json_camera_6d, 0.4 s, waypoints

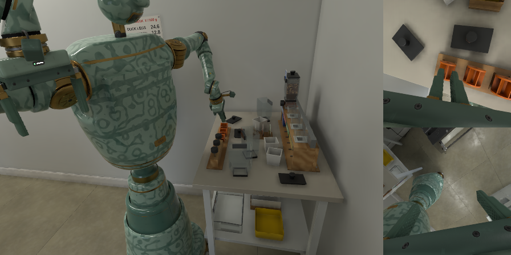R -273 -22 448, 10 89 45, -61 41 -68, 110. L 177 -49 1232, 36 73 58, -21 67 -71, 14. Base. Camera 610, -10 -89 -45
{"right": {"position": [-0.273, -0.022, 0.448], "rotation": [0.789, 0.207, -0.579, -0.607, 0.413, -0.679], "gripper": 0.110}, "left": {"position": [0.177, -0.049, 1.232], "rotation": [0.908, -0.136, -0.396, -0.208, 0.674, -0.709], "gripper": 0.014}, "base": [0.000, 0.000, 0.000]}

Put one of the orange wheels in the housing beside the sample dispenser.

{"right": {"position": [-0.273, -0.022, 0.448], "rotation": [0.789, 0.207, -0.578, -0.607, 0.413, -0.679], "gripper": 0.110}, "left": {"position": [0.178, -0.039, 1.239], "rotation": [0.909, -0.135, -0.395, -0.208, 0.674, -0.709], "gripper": 0.009}, "base": [0.000, 0.000, 0.000]}
